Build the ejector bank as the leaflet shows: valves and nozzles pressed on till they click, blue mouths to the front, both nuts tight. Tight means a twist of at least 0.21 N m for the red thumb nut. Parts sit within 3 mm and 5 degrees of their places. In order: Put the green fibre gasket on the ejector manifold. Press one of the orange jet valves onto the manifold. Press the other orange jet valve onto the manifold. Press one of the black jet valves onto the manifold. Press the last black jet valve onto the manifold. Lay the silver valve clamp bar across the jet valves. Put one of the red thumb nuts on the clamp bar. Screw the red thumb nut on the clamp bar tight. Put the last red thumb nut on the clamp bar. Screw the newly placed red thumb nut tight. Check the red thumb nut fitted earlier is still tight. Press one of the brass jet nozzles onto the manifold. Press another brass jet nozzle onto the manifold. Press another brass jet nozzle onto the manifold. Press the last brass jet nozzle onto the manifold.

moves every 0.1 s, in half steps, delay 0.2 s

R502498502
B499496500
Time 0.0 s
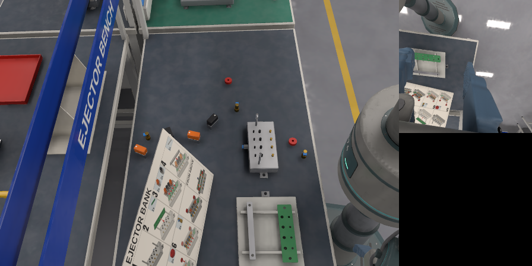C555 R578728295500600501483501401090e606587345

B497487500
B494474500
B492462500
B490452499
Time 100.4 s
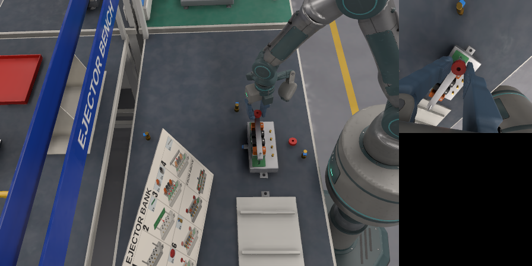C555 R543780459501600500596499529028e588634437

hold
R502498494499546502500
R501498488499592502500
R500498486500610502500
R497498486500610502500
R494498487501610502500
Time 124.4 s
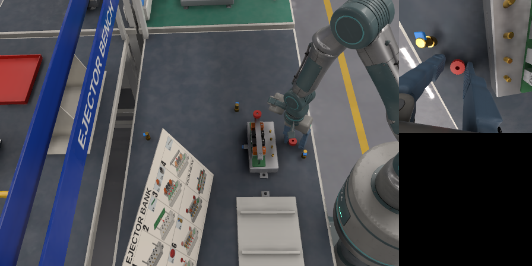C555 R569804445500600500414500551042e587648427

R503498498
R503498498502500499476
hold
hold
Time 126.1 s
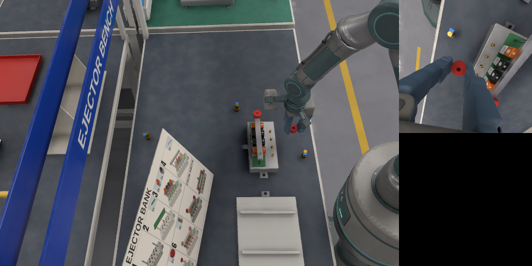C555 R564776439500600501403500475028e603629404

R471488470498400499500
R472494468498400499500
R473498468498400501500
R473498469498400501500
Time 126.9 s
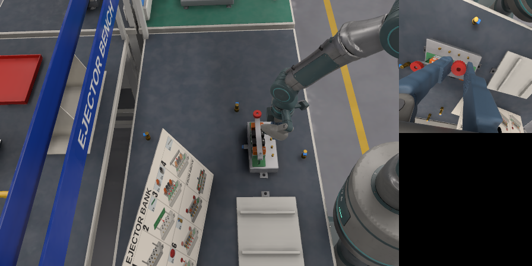C555 R551770426500600500521500402028e599628397

R475498471500400500500
R477496474500402500500
R483498480500406500500
R489502485500416500500
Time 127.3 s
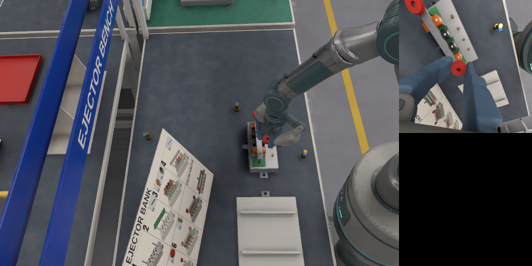C555 R545770420500600500583500444028e596629395

R495516493500444500500
R499528496500474500500
R502528498
R502518500500498500500
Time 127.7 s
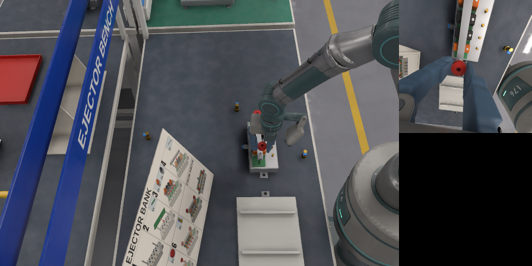C555 R543772417500600500600500492028e592631395

hold
hold
R502498498
hold
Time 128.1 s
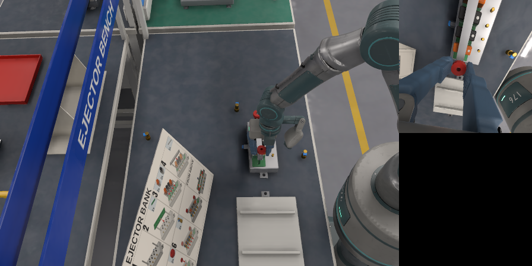C555 R543776417501600500600499494028e591632396

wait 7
R500498498500500502500
hold
R500502498
R500504498
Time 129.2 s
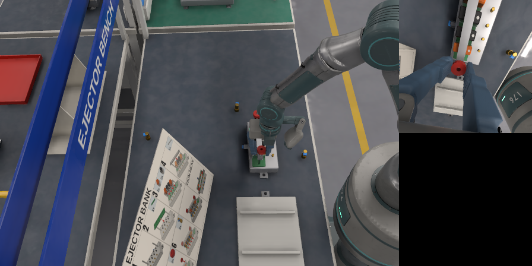C555 R543776417500600500600500494028e590632396

R502504498
R502504498
R502506498
R502506500
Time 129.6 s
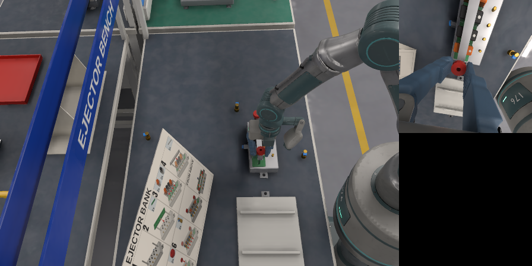C555 R542777417500600500600500494028e589633396

R502506500
R502506498
R502506498
hold
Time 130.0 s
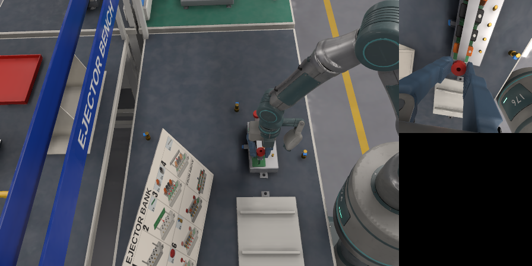C555 R542779417500600500600500494028e588633397

hold
R502496494500546502500
R499494490500594502500
R496494489498610500500
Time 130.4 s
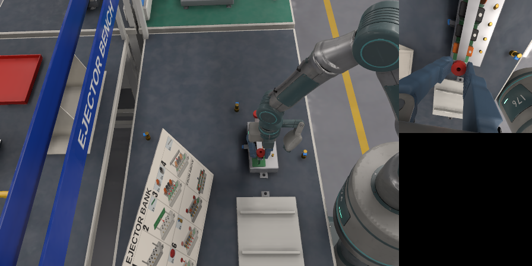C555 R542780417500600500599500490028e588634397

R495494489498612501500
R494494492498612501500
R493494493499612501500
R490494497499612502500
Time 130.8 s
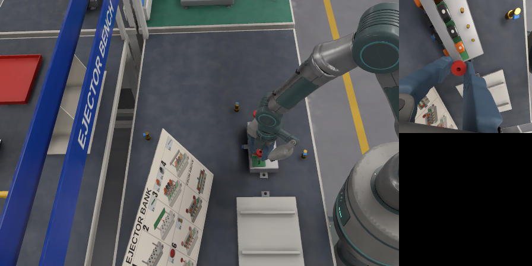C555 R541780414500600500560500420028e587634396

R490494499499612502500
R492494501498612502500
R492494503498612502500
R494494506498612501500
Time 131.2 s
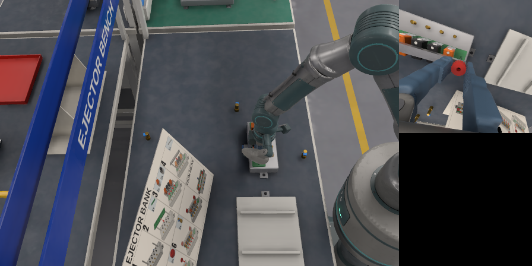C555 R538780414500600500479500402028e585635396

R495494508498612501500
R497494508499612501500
R499494509500612500500
R502494512500612500500
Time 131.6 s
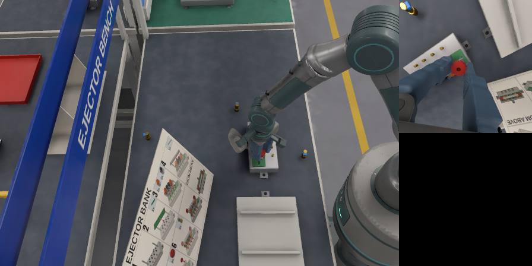C555 R536780416500600500413500451028e584635397

R504494511498612500500
R506494510498612500500
R509494510500612500500
R511494508500612500500
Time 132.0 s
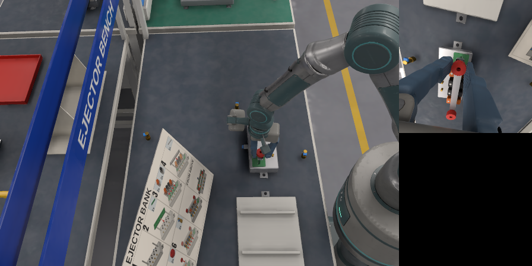C555 R536780419500600499405500533028e585636398

R512494506499612498500
R513494503498612499500
R512494502498608499500
R511494499498580499500
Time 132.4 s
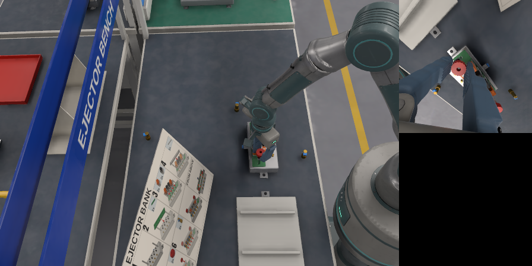C555 R538780421499600500462500593028e586635399

R506494498498550500514
R504494500498524500500
hold
hold
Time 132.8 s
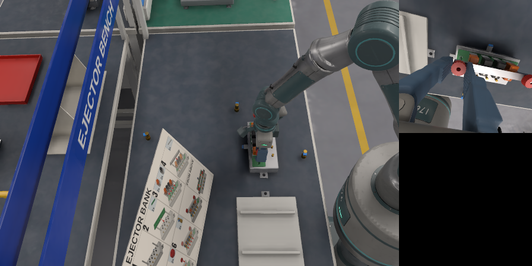C555 R540780421499600500514500599028e586635399

hold
hold
hold
hold
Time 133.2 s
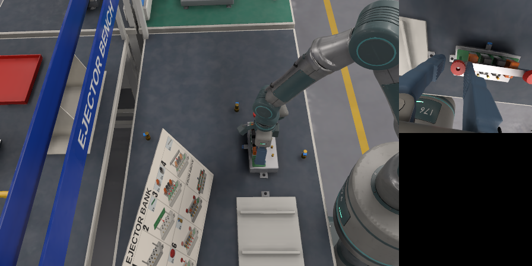C555 R539780421499600500515500599042e587635399

R500498502500480500500
R497498507500456500500
R490498503502424500500
R486498496502398500500
R484496489502384500500
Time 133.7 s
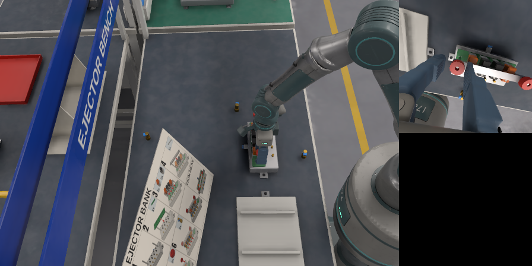C555 R539780422500600499492500600042e586635400

R486496488502382501500
R490498483500382500500
R494498481500384500500
R498498480501384502500
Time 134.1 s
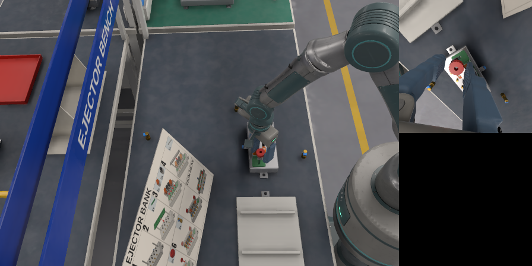C555 R535780420500600500418500558042e584636398

R502496479501382502500
R506496479500382500500
R509498483500384500500
R512498485499384502500
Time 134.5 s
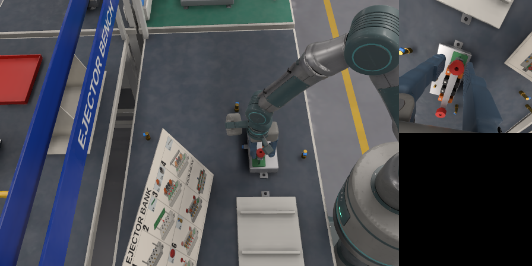C555 R535780416500600500404500473042e584636396

R516498487499382502500
R520498489500382500500
R519498493502384499500
R518498498502384499500
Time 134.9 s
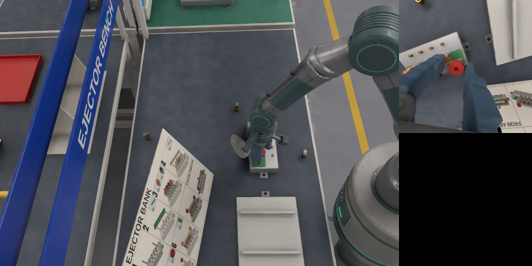C555 R537780413499600500461500408042e586634395

R520498502500382500500
R519498507500382500500
R517498511500382500500
R514498514500382500500
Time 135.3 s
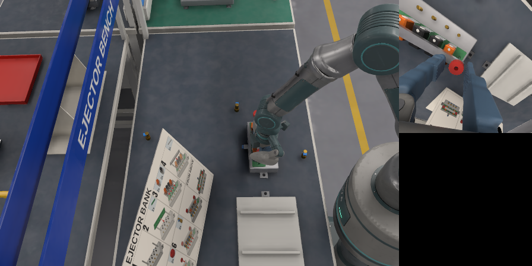C555 R541780413499600500547500412042e587633395

R509498516500388500500
R503498512502416499500
R498498507502450499476
R498498502502476500500
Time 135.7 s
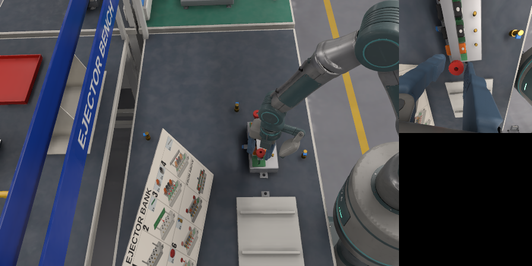C555 R543780416500600499597500477042e588633397

hold
hold
hold
hold
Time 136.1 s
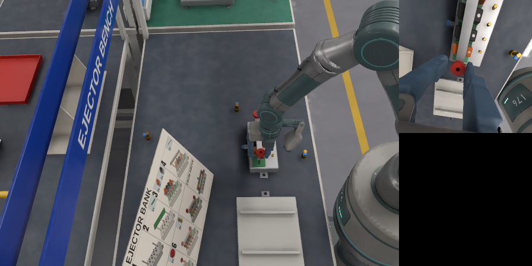C555 R542780417500600500600500493029e588634397

hold
hold
R501498492498548502500
R499498486498594502500
R495498487500610500500
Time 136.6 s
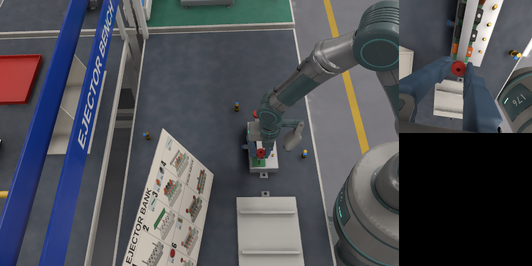C555 R542780417500600500599500488028e588634397

R494498487498610501500
R492498489498612501500
R489498491499612502500
R489498496499610502500
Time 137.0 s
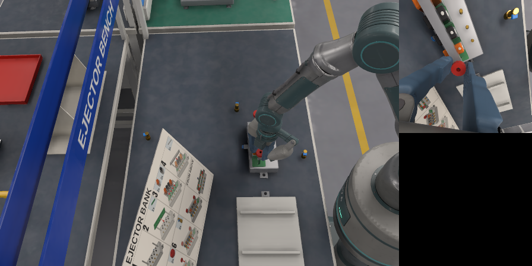C555 R541780415500600500558500419028e587634396

R488498498499610502500
R488498501500612502500
R488496503498612502500
R489496506499610503500
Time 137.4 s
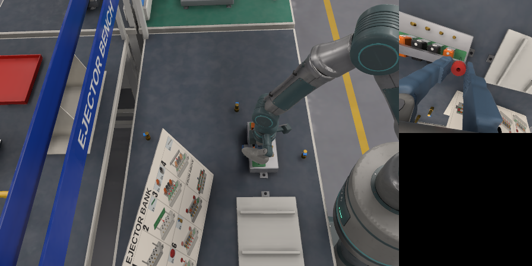C555 R538780414500600500478500402028e585635396

R492496510498610501500
R494496511500612500500
R497498512500612500500
R501498513500610500500
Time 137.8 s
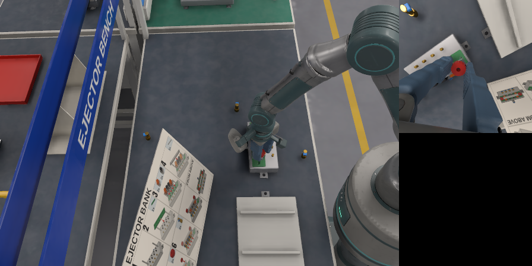C555 R536780416500600499412500452028e584636397

R504498513500610500500
R507498514500612500500
R509498512502612500500
R512498510502610499500
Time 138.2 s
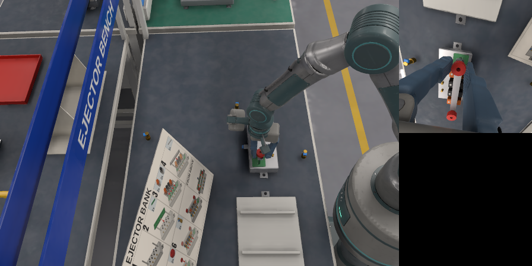C555 R535780418500600499406500534028e585636398

R515498509499610498500
R516498505498610499500
R517498502499606497500
R515498500499580498500
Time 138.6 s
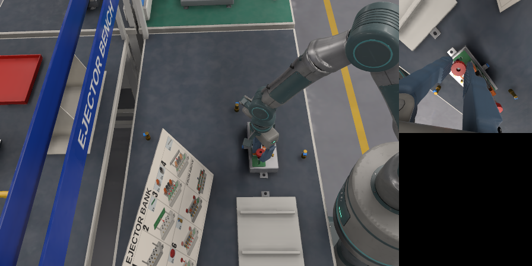C555 R537780421499600500463500593028e586635399

R510498499498548498514
R506498500498522498500
hold
hold
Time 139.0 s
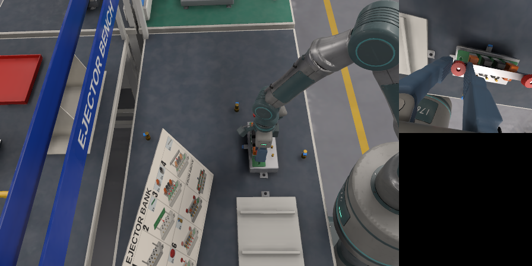C555 R539780421499600500514500599028e586635399

R502498498
hold
hold
R500496502500480500500
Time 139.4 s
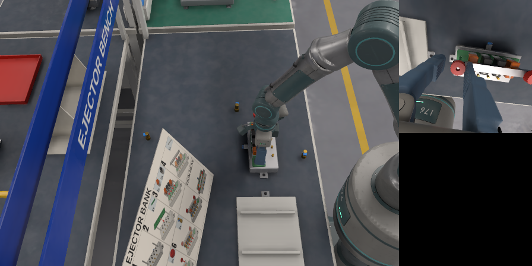C555 R539780421500600499515501599042e586635399

R497496507502456500500
R490498503502424500500
R486498496500396500500
R483498491500384502500
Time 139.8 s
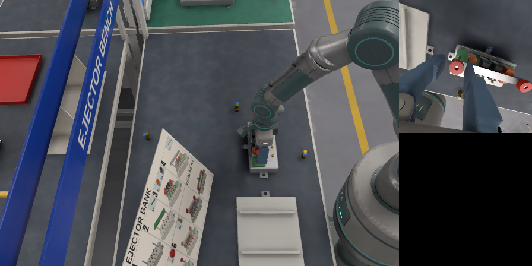C555 R538780422500600500482500598042e586636400

R486498488501382503500
R490498483502382501500
R494496481501384501500
R498496480501384502500
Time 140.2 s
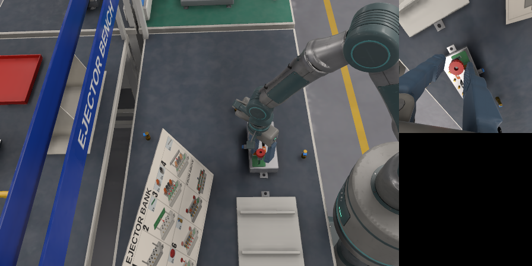C555 R535780420500600500412500548042e584636399

R502498480501382502500
R504498480500382500500
R509498481500384500500
R513498484500384500500
